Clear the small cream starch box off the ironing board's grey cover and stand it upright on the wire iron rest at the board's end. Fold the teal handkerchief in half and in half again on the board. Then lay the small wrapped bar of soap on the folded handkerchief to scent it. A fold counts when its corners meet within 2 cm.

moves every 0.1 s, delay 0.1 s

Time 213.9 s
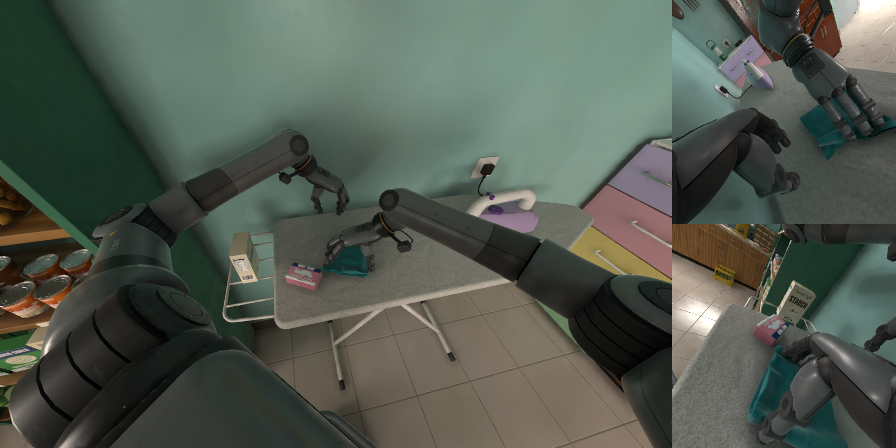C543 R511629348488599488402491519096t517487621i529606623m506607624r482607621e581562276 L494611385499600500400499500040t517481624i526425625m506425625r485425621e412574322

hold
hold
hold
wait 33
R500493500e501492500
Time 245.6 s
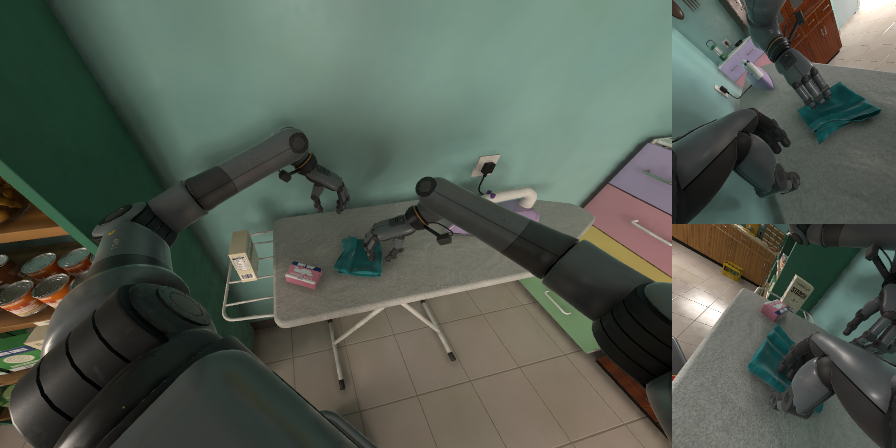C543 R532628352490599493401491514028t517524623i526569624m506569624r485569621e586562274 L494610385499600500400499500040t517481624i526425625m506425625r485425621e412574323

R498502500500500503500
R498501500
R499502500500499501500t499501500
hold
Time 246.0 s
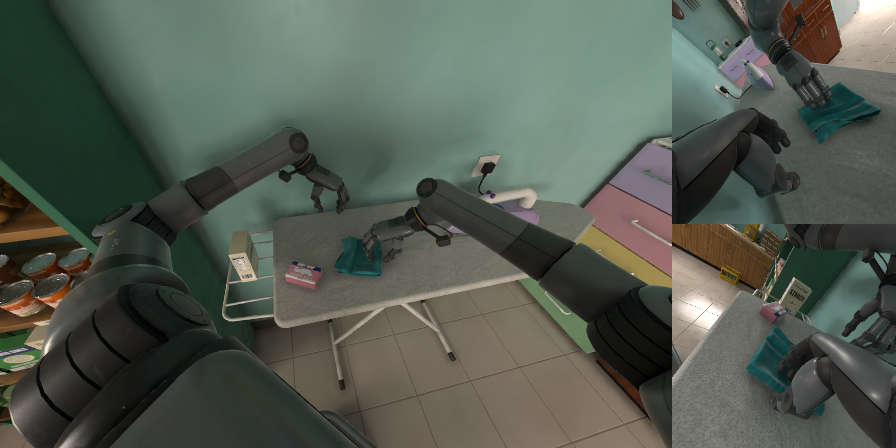C543 R531628353487599493402488514029t517524623i526569624m506569624r485569621e586564274 L494610385499600500400499500040t517481624i526425625m506425625r485425621e412574323

hold
R499502500501500503500t499503500i500498500m500498500r500496500
R499502500501500505500t499505500i500496500m500495500r501494500
R499503500501500504500t500505500i500496500r501494500
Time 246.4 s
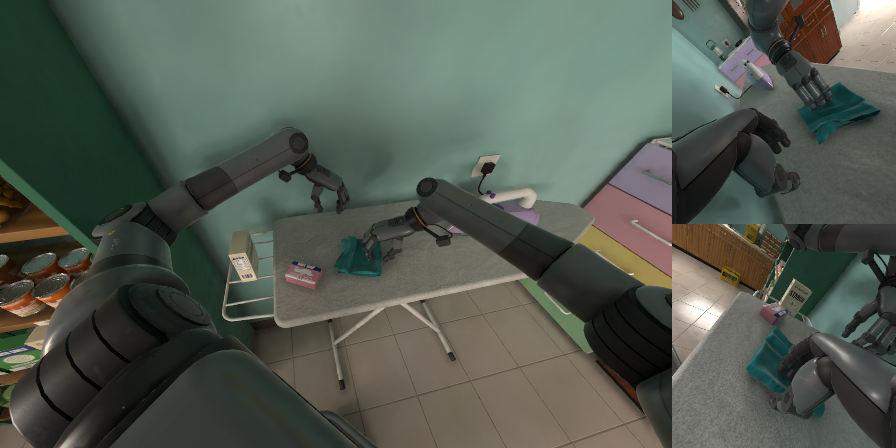C543 R531628353485599493402486513028t517524624i526569624m506569624r485569621e586564274 L494610385499600500400499500040t517481624i526425625m506425625r485425621e412574323

R498503500500500502500t500505500i500496500m500495500r501494500
R496502500499500499500t500504500i500496500m500495500r501494500
R495502500499500497500t500504500i500496500m500495500r501494499
R496501500500500495500t500504500i500496500m500495500r501494499
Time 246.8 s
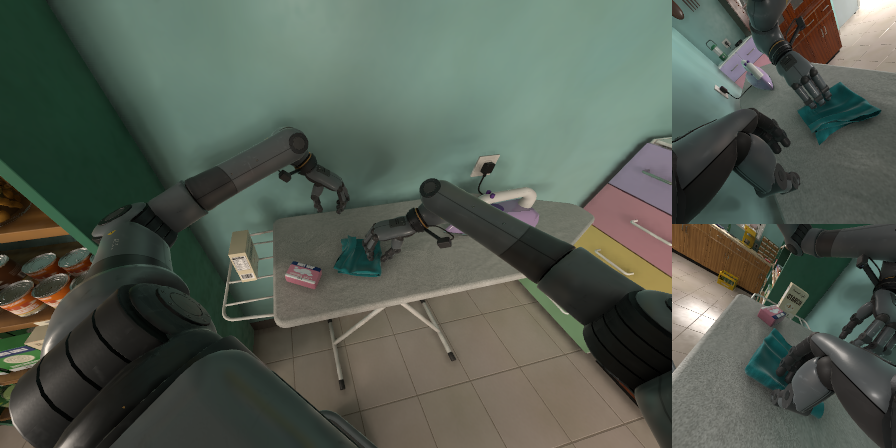C543 R530628353483598493402484513018t517529624i525564625m506563624r486561621e585565274 L494610385499600500400499500040t517481624i526425625m506425625r485425621e412574323

R497500500500500493500t500505500i500495500m500495500r501494500
R496499500499500491500t500505500i500495500m500495500
R496498501498500490500t500505500i500495500m500495500r500495500
R496499501498500489500t500505500i500495500m500495500r501494500e489484506
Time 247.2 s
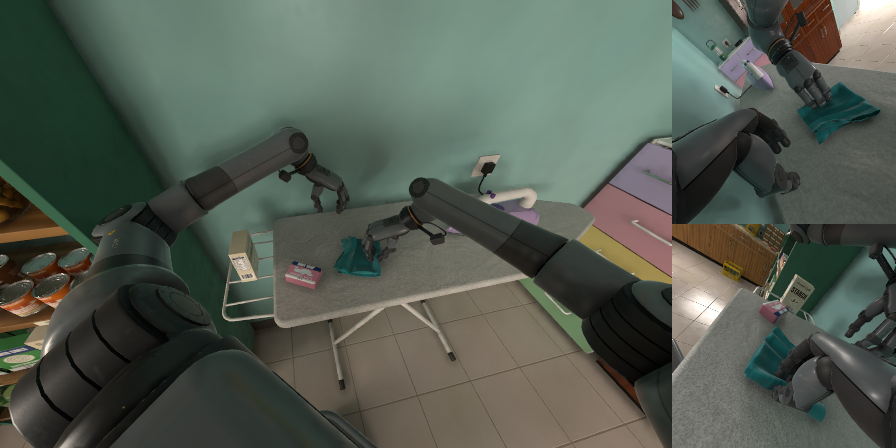C543 R529628353491599493401492513009t517533624i525559625m506557625r487554621e584562275 L494610385499600500400499500040t517481624i526425625m506425625r485425621e412574323

R496499500499500489500t500505500i500495500m500495500
R497499500499500492500t500506500i499494500m500494500
R498500500499500496500t500507499i499494499m500494499
R500500500500500498500t500505499i500496499m500498499
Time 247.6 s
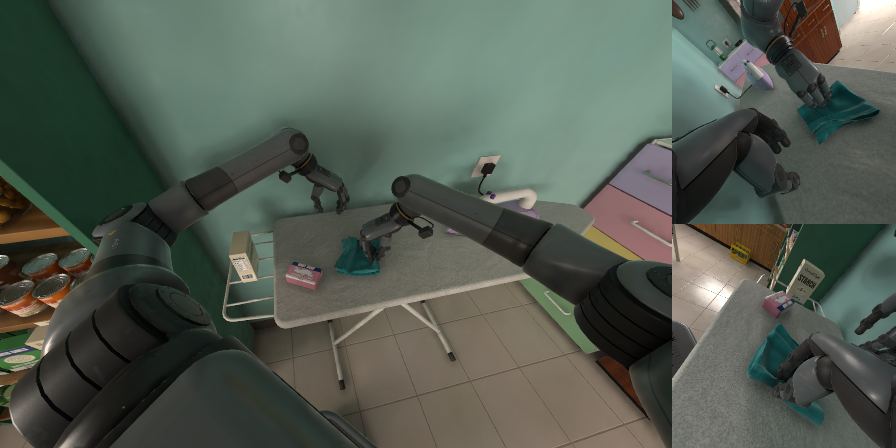C543 R528628353507599490401508513000t517536625i524554626m506552626r487548621e580557278 L495610385499600500400499500040t517481624i526425625m506425625r485425621e412574323

Rt501511497i499494498m500496498 L500500500
Rt501514496i499493498m500495498
R500500500
hold
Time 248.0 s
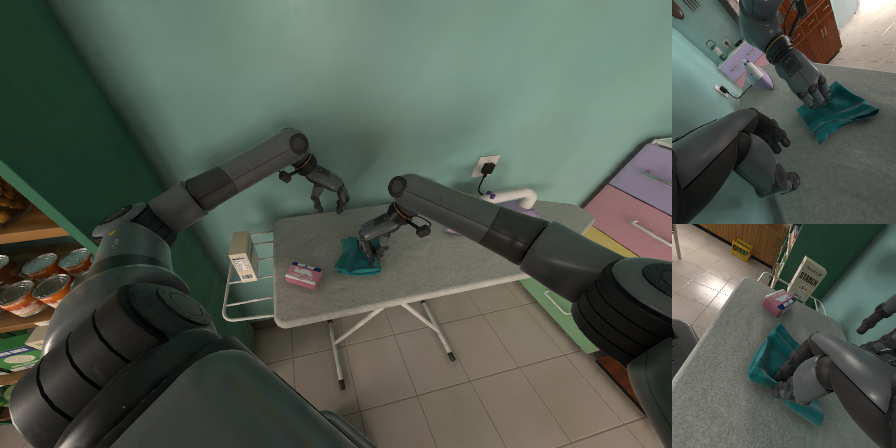C543 R528628353509599490401510513000t516537625i524552625m506551626r487548621e579557278 L494610385499600500400499500040t517481624i526425625m506425625r485425621e412574323

Rt501514496
R500499500
R500496500
R500492500501500501500
R499489499502500502500
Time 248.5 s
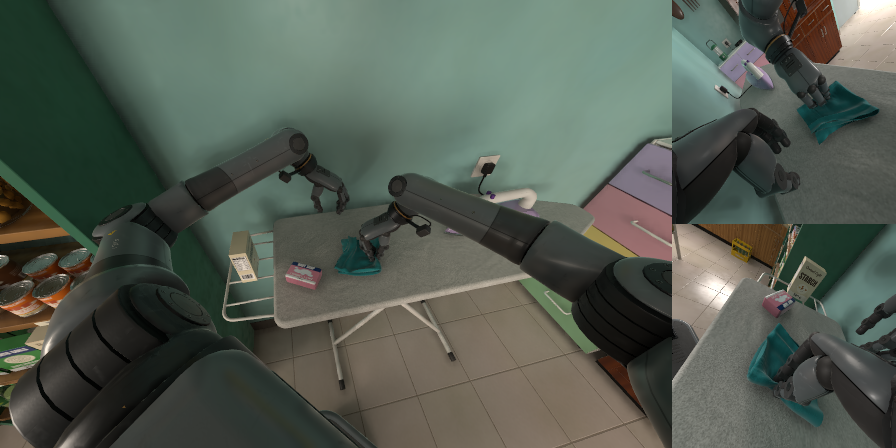C543 R528627353509599490401510513000t516536625i524551625m506550626r487548621e579556278 L494610385499600500400499500040t517481624i526425625m506425625r485425621e412574322

R497486499502500503500
R495484500501500504500
R494485501501500505500
R493487500502499505500
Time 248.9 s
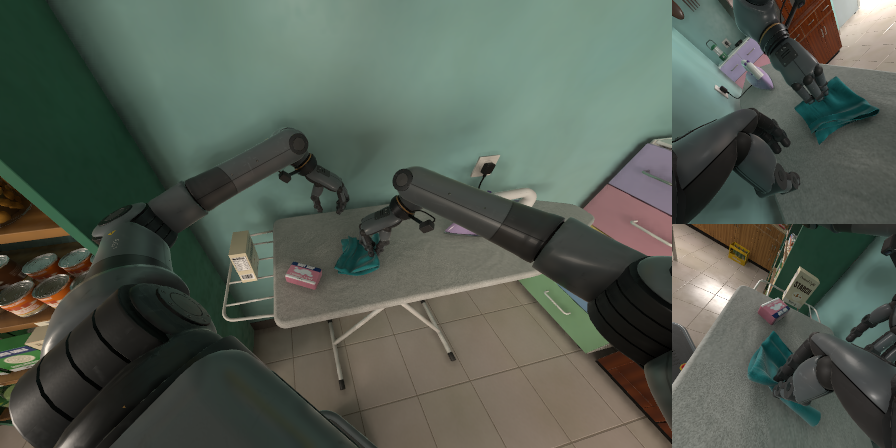C543 R527621353504600493401505514000t516536625i524551625m506551626r487548621e582555277 L494610385499600500400499500040t517481624i526425625m506425625r485425621e412574323

R495490500502500504500
R498495500
hold
hold
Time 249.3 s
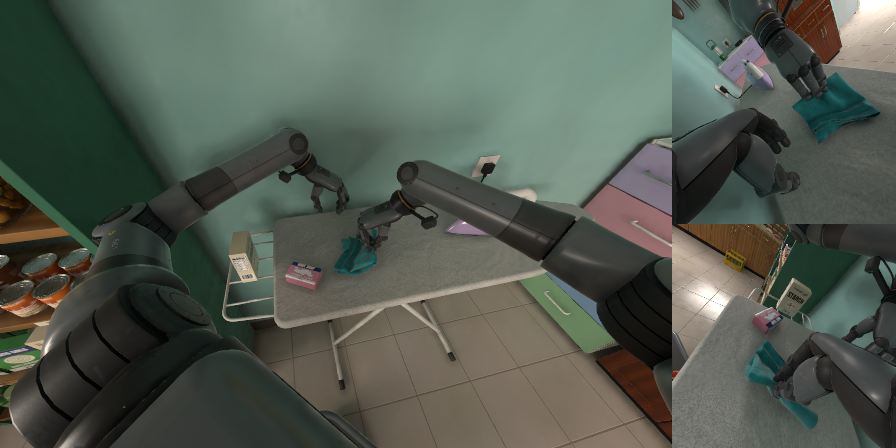C543 R524617353499600495401500514000t516536625i524551625m506551626r487548621e583554276 L494610385499600500400499500040t517481624i526425625m506425625r485425621e412574322

hold
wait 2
R496494500
R492488501e495490503
R489483501
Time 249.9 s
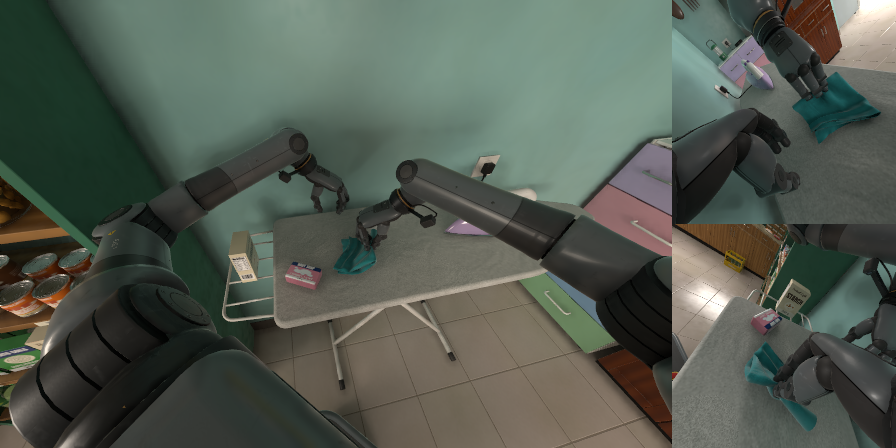C543 R523615354499600495401500514000t516536625i524551625m506551626r487548621e583554276 L494610385499600500400499500040t517481624i526425625m506425625r485425621e412574322

R488480501
R487479501
R487480501
R489484501
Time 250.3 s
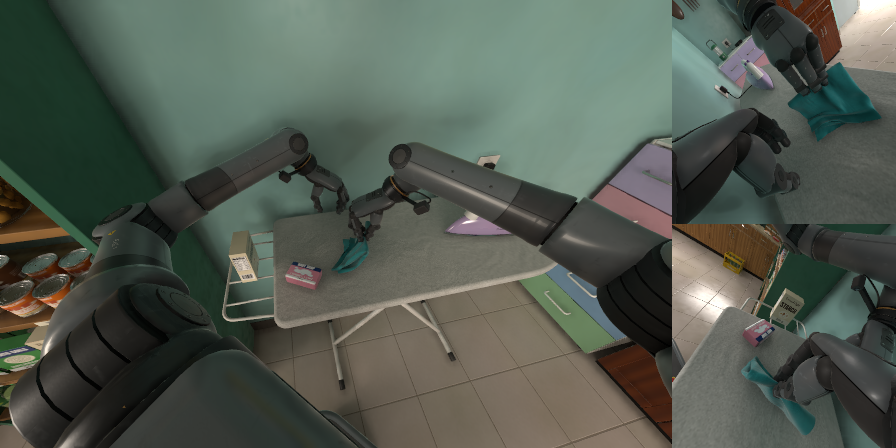C543 R518607354499600495401500514000t516536625i524551625m506551626r487548621e581549278 L494610385499600500400499500040t517481624i526425625m506425625r485425621e412574322

R491486501
hold
R499498500
hold
